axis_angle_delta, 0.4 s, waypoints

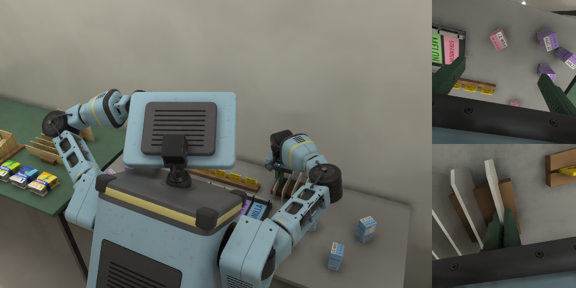R 611 -146 43, 0 0 -100, -1 100 0, 4. L 326 261 272, 0 0 -100, -1 100 0, 110. Base. Camera -495 -457 1104, 70 38 -61, 44 -90 -5

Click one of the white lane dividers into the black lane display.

right position: 0.0 0.0 1.4; rotation: -0.04 0.34 -0.94 0.4; gripper: 0.0
left position: 0.1 0.0 -0.1
base: 0.0 0.1 0.0
